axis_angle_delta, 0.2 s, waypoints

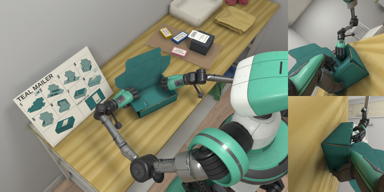R 542 -88 29, 74 -14 -66, 18 98 -1, 6, tips 16 41 123, 21 63 124, 4 63 125, -12 62 122, -28 63 109. L 558 137 63, 15 -59 -80, 14 81 -57, 44, tips 15 -13 124, 21 -78 125, 4 -65 122, -12 -78 122, -27 -79 109. Base. Camera -32 614 1149, 43 -40 -81, -67 -74 1

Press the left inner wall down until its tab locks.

right position: 0.0 -0.1 -0.5; rotation: -0.14 -0.74 0.66 0.6; gripper: 0.0; thumb: 0.0 0.8 -0.3; index: 0.0 -0.1 0.0; middle: 0.0 -0.2 -0.1; ring: 0.0 -0.1 0.0; little: 0.0 0.0 0.0
left position: 0.2 -0.2 -0.5; rotation: 0.29 -0.17 0.94 0.8; gripper: 4.1; thumb: 0.0 -0.5 0.0; index: 0.0 0.0 0.0; middle: 0.0 -0.4 0.2; ring: 0.0 0.0 0.0; little: 0.0 0.0 0.0
base: 0.0 0.0 0.0
